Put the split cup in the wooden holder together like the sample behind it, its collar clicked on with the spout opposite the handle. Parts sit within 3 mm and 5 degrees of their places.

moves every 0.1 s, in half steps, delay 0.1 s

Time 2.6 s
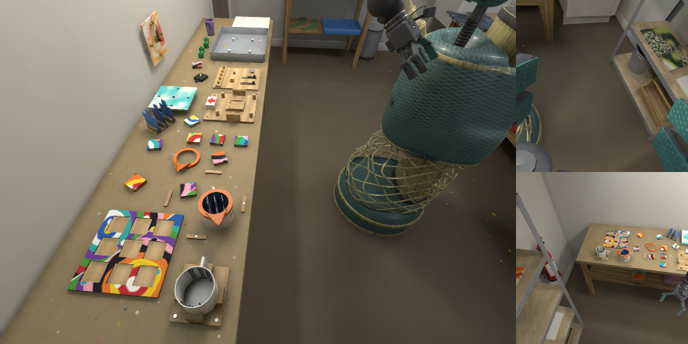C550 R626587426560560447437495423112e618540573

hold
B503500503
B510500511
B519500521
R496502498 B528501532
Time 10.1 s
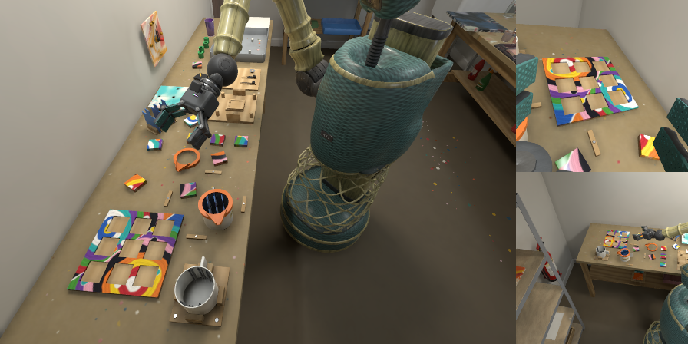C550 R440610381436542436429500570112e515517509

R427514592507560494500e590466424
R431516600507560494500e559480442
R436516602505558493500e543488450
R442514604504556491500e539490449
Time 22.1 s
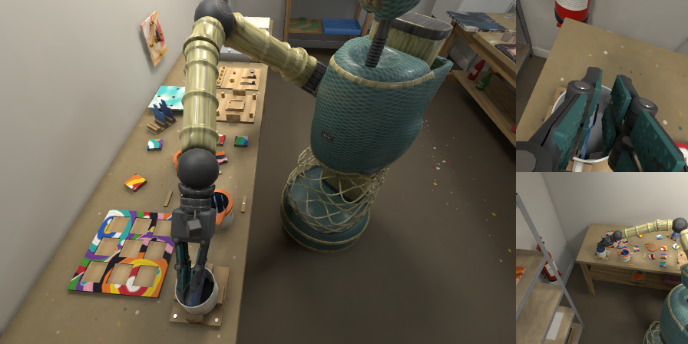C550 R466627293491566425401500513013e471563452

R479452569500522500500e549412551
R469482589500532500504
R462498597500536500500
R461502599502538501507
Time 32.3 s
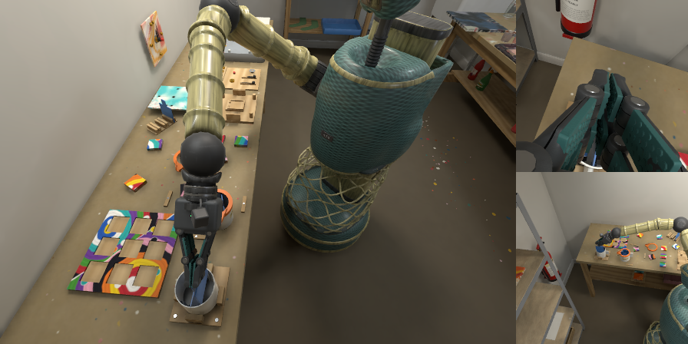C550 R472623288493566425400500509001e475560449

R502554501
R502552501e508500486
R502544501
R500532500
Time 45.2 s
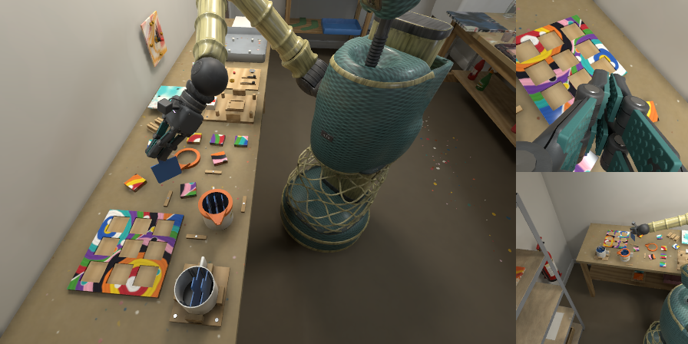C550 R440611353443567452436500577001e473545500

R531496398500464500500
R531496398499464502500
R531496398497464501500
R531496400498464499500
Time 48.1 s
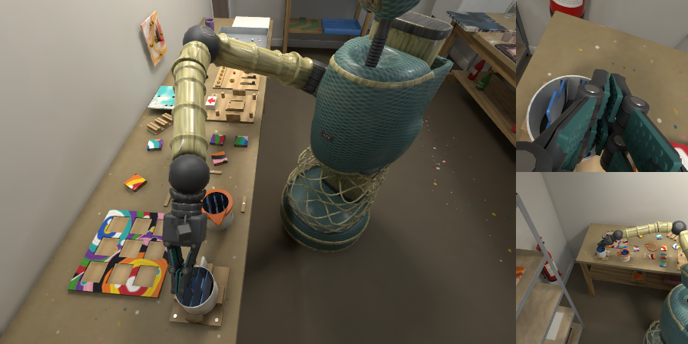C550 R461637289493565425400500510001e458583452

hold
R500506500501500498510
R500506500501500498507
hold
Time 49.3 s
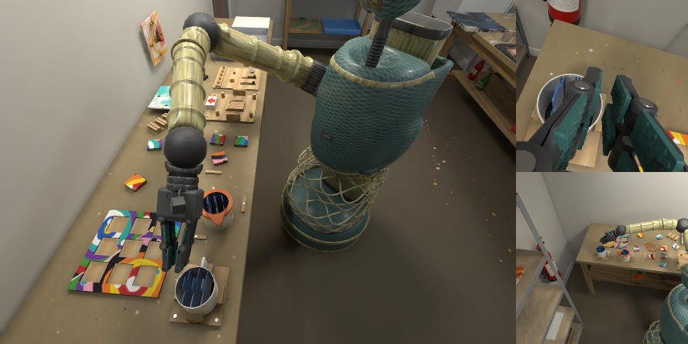C550 R459624302489566426401500515016e458574464

R479504603503516497500
R479508602503516497512
R479508602504516500500
R479508602504516500513
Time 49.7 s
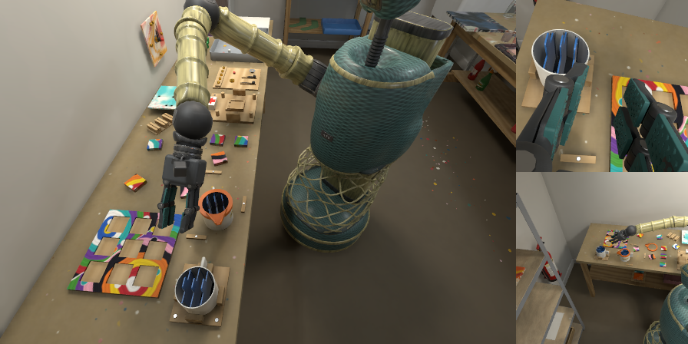C550 R454625327480568429404501528042e457567484

R479510602505516498500
R479508603505516498514
R479508602505516498500
R479508602505516498513
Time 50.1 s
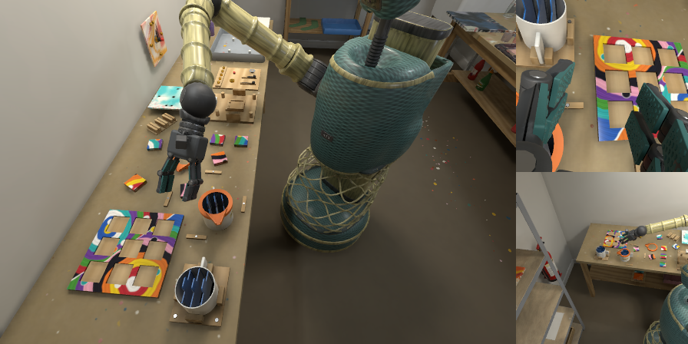C550 R450626347473569433408502538063e457564504

R479508602504516500500
R479508603504516500513
R479510603505516498500
R479514602505518498514
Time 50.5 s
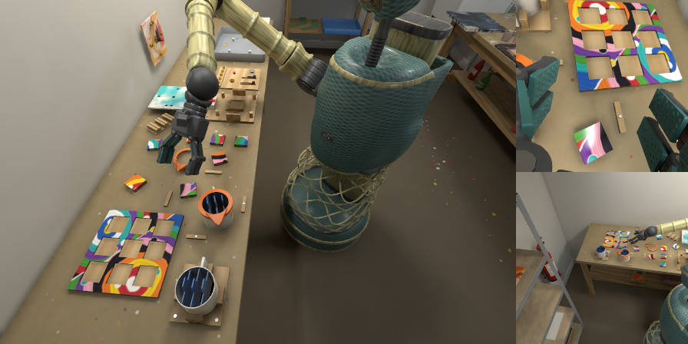C550 R444628373466571439414502550090e458565524

R480522600504518500500
R482530596504516500511
R482542594505514498500
R482554590503514497505
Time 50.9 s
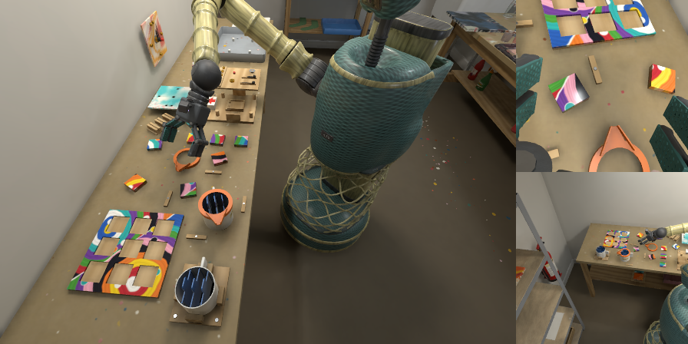C550 R440636394460573445420501560110e460570542

R482562583503514499500
R486560570504512500500
R490550554504510500500
R495532535503506499500
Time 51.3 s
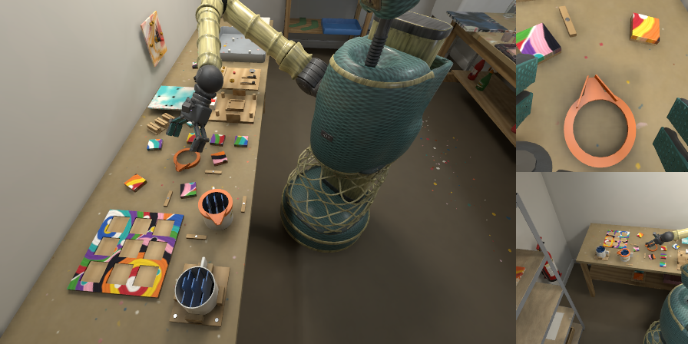C550 R437647407456574449425501566112e460579554

R499514514
hold
hold
hold
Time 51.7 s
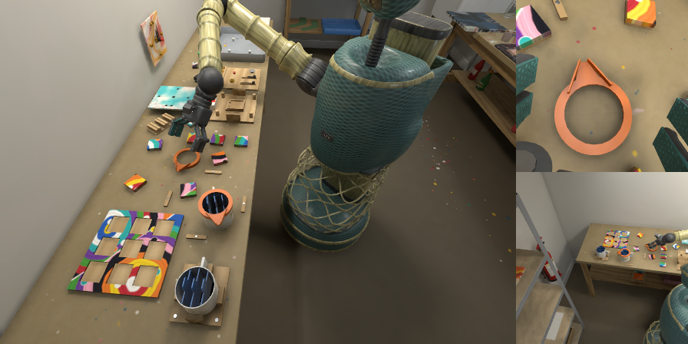C550 R437649409456574450425501567112e460581556

R492516493500498500500
R485536483502496501500
R483550483502494501500
R487552489
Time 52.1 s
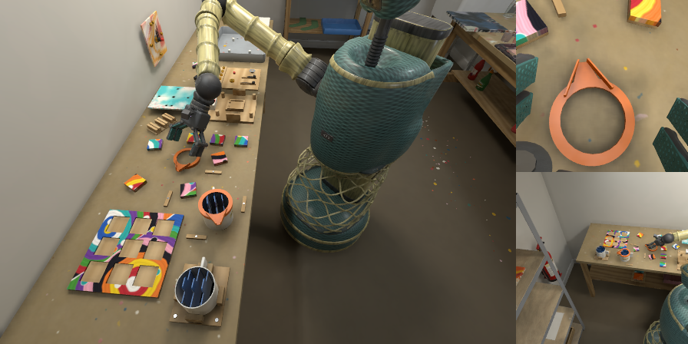C550 R434656406457575449424500565112e457582552

R495540496
R501526498
R503512499
R502504501500498500500
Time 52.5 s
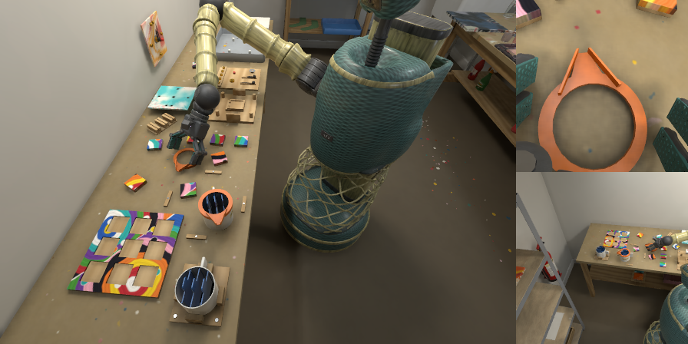C550 R434662406457574449423500564112e456584551

R500500500
hold
R501498498500500500460
R503498499500500500460
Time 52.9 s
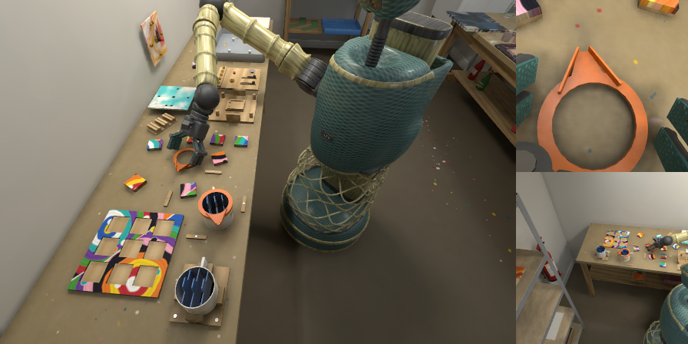C550 R434662406457574449423500564103e456584551

R502500501500500500460
R500500500500500500490
R500498500500500500490
R501484498500500500490
R500468494
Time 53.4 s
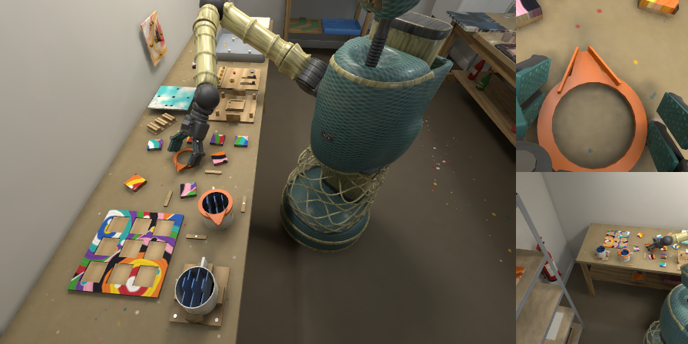C550 R434662406458574449423500564097e456584551

R506448474
R511436451499498502500
R518434432e502452441
R522436423500498500500
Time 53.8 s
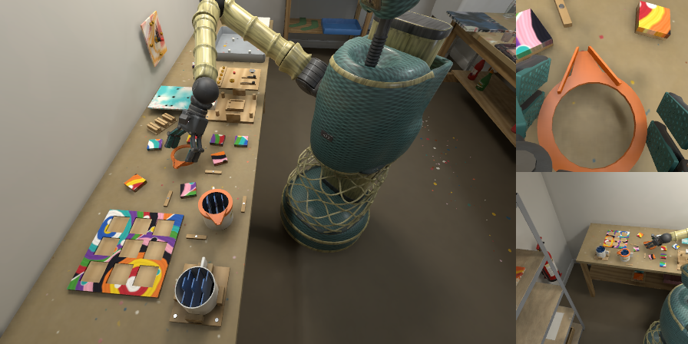C550 R435650399458574448422500563097e457575543

R521438418500496500500
R520440416
R523442414498496499500
R524448413
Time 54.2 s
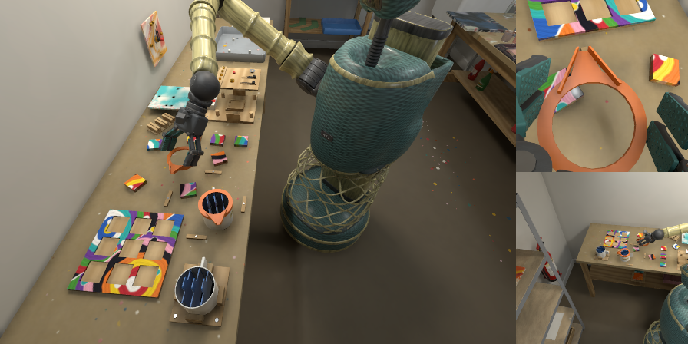C550 R441635378459574447421500561097e459564526

R523458408499496502500
R525468403499496502500
R526482401497496501500
R527490399498496499500
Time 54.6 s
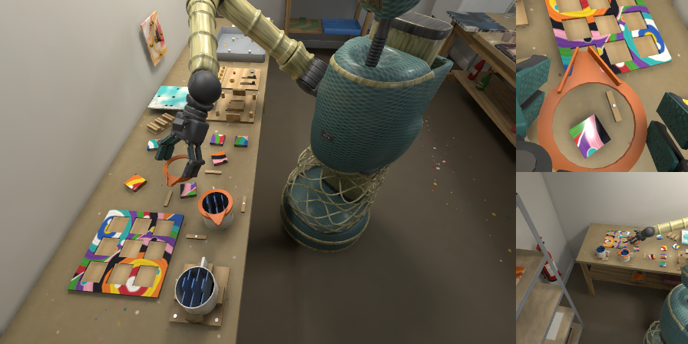C550 R446628357461574446419500559097e461558505

R525494398500494500500
R527494399499494502500
R527496399497496501500
R527498399497496501500
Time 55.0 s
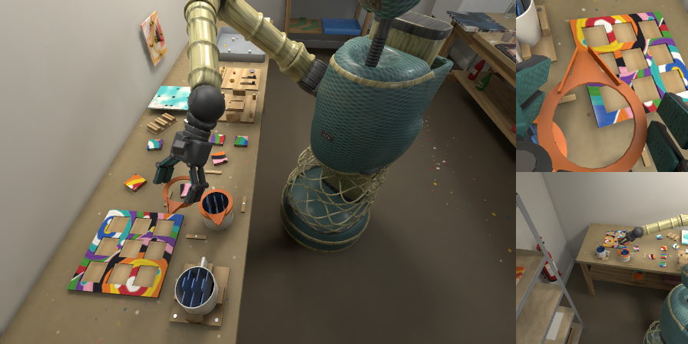C550 R451627337462574445417500556097e464557483

R525500398499494502500
R525500398
R527500399498496499500
R527504399498494499500
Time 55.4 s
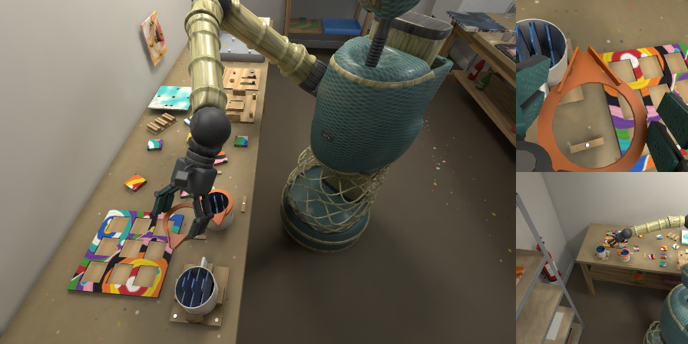C550 R458627311465575444415500553097e469560462

R524504400497494501500
R524502402497496501500
R521502418499496502500
R515502441
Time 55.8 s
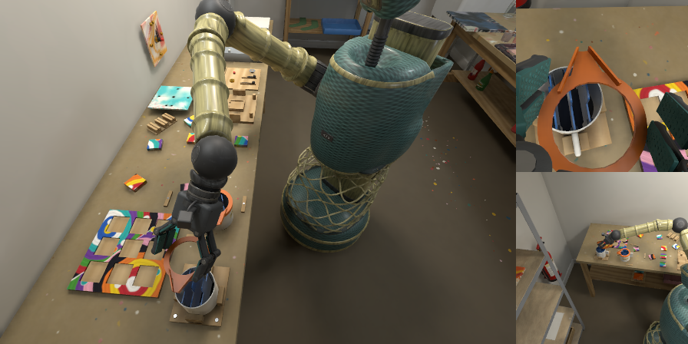C550 R463627292467575442414500550097e474566442

R505500470497498501500
hold
hold
hold
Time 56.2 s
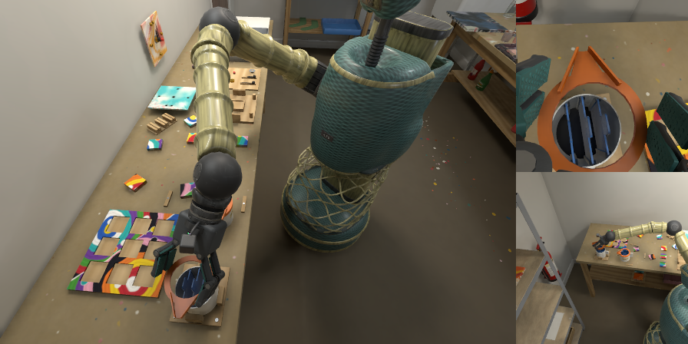C550 R465628286467574441413500549097e475568439

R500500500
R500506500
R502516501
R502528501
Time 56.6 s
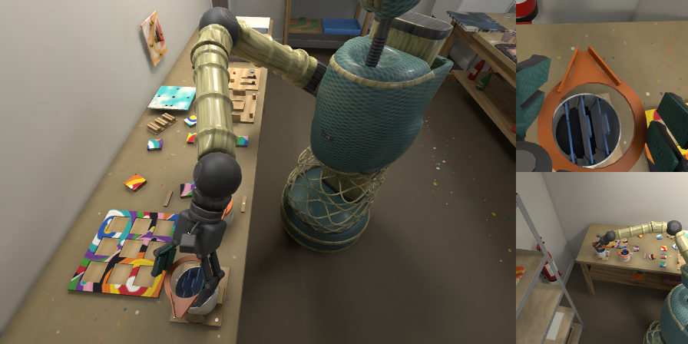C550 R465630286467574441413500549097e475568439

R503538499502502501500
R503540499
R503536499
R502530501
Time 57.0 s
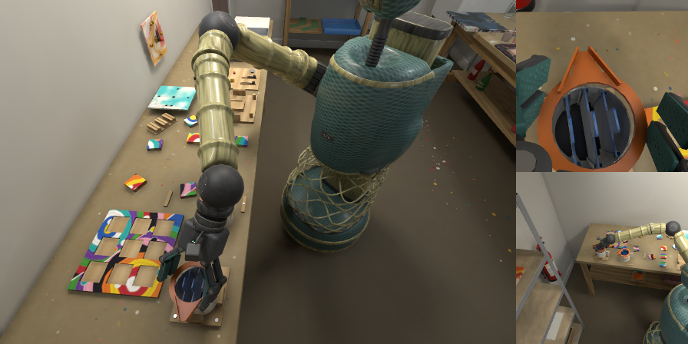C550 R465639286466574442413500550097e475570437

R501524503
R500520500
R499516497
R500516496
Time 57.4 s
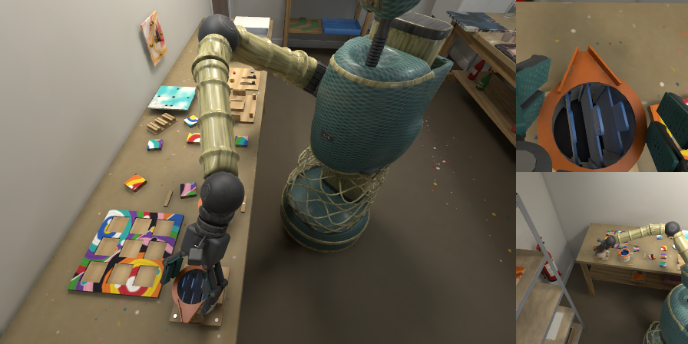C550 R465642286466574442413500550097e474572437

R498522495
R498524493
R497524492
hold
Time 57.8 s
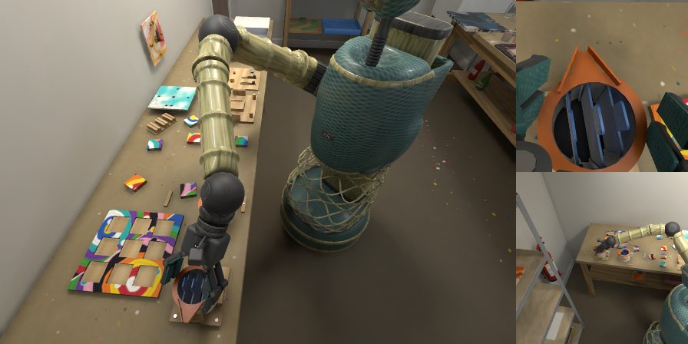C550 R465642286466574442414499550098e474572436

hold
hold
R498512495
R499502497
R499494497
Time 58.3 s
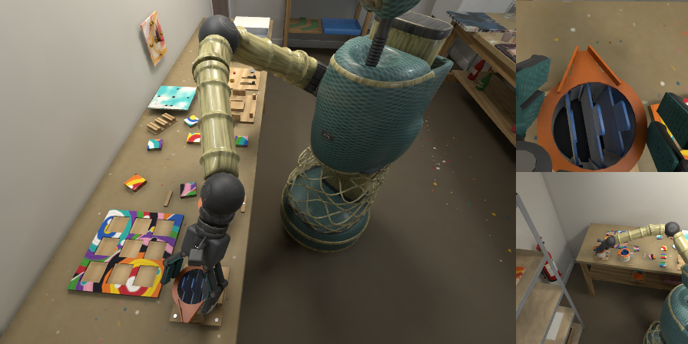C550 R465642286466574443413499550097e474572436

R501486498
R502486501
R502492501
hold
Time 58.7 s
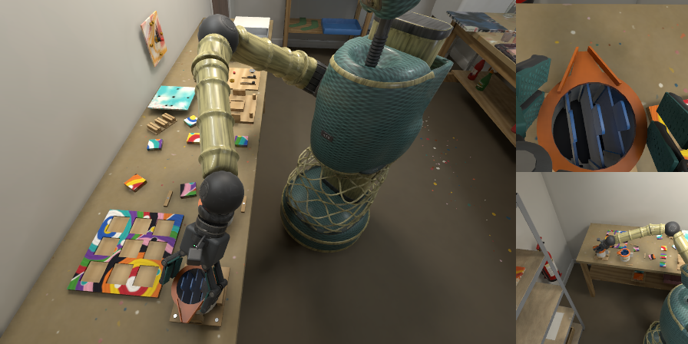C550 R465640286466574442413499550097e474571437

hold
hold
R502502501
R502508501
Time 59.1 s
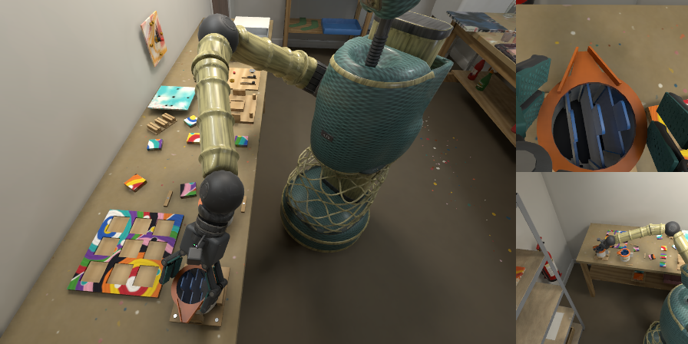C550 R465641286466574442413499550097e474571437

R502508501
R500504500501500498515
hold
hold
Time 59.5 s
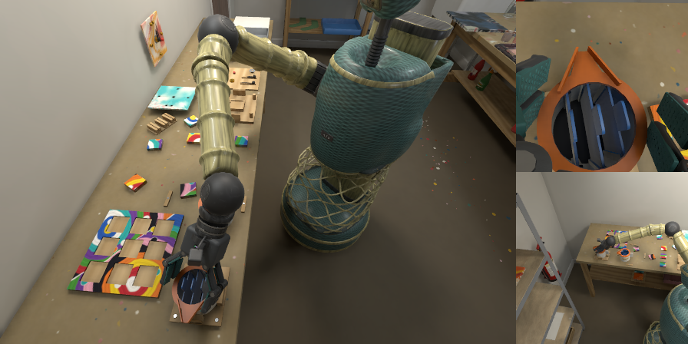C550 R465642286467575442413500550112e474572437

hold
R502498501
R502482501
R501462503
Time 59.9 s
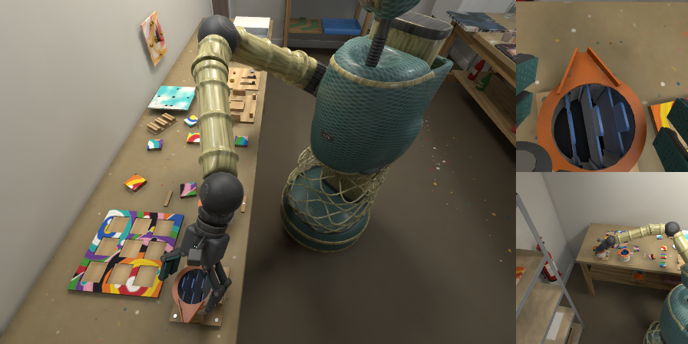C550 R465641286467575442413500550112e474571437

R503438510
R508424523
R520420547
R530426566
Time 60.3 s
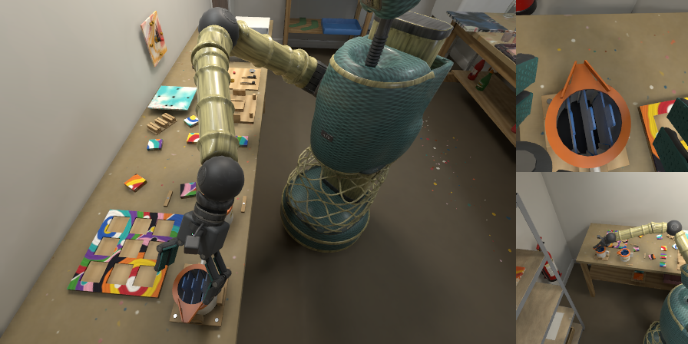C550 R466627290467575442413500550112e475564444

R529440563
R522458547
R512480524
hold
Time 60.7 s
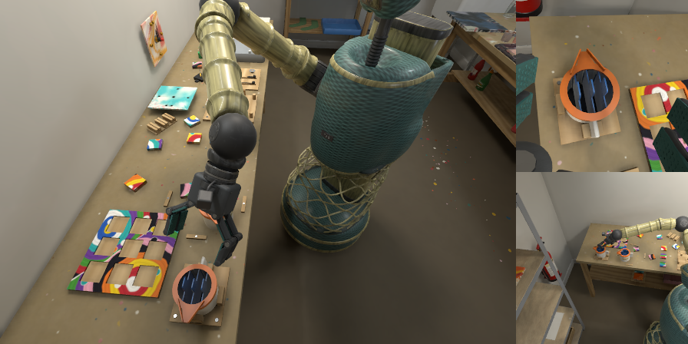C550 R472615303467574442413500550112e475557454

hold
hold
hold
hold
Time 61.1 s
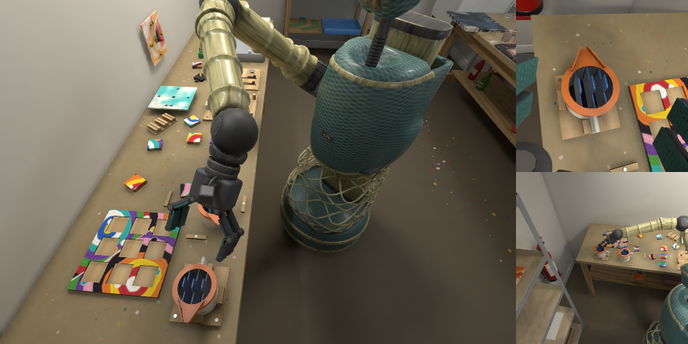C550 R472615302467575442413500550112e475557454

hold
hold
hold
hold
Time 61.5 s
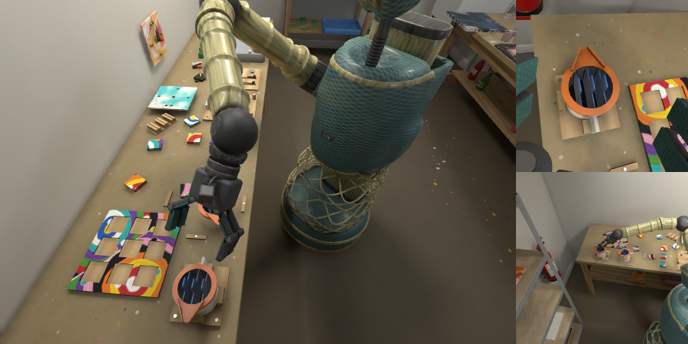C550 R472616302467575442413500550112e475557454

hold
hold
hold
hold
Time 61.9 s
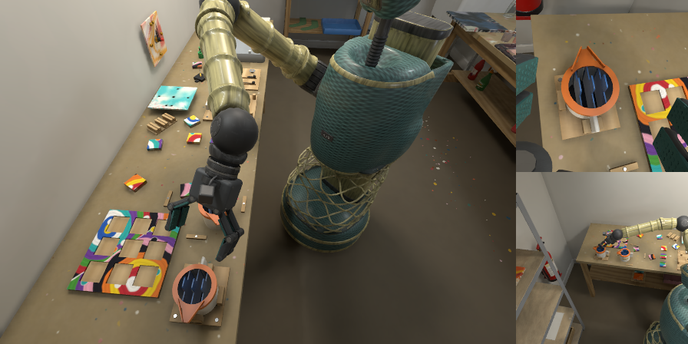C550 R472616302467575442413500550112e475557454

done
